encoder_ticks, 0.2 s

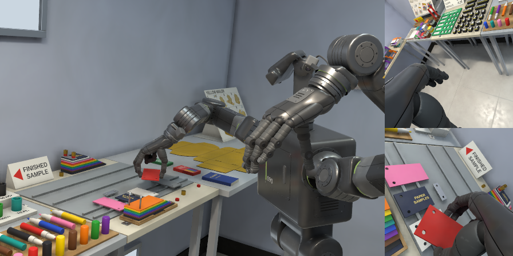R joints 128 80 -113 139 63 -82 77, 395 -314 84, 0 -1 -100, 96 -29 0, 53, tips 15 11 124, 24 80 125, 7 80 125, -10 42 56, -22 42 51. L joints 19 112 24 88 110 -89 7, 380 493 355, 0 0 -100, -100 0 0, 96, tips 15 12 123, 21 -106 124, 4 -106 125, -13 -107 122, -28 -104 102. Torso joints 213. Base. Camera 788 1195 556, -32 -93 -19, -95 31 10
3507,2959,761,3626,2767,1117,2918,53,15,11,124,24,80,125,7,80,125,-10,42,56,-22,42,51,2269,3322,2320,3046,3299,1039,2122,96,15,12,123,21,-106,124,4,-106,125,-13,-107,122,-28,-104,102,213,0,0,2048

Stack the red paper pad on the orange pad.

3513,2792,742,3601,2786,1046,3159,39,16,26,123,23,73,125,6,73,124,-10,42,56,-22,42,51,2269,3322,2320,3045,3300,1038,2122,96,15,12,123,21,-106,124,4,-106,125,-13,-107,122,-28,-104,102,213,0,0,2048
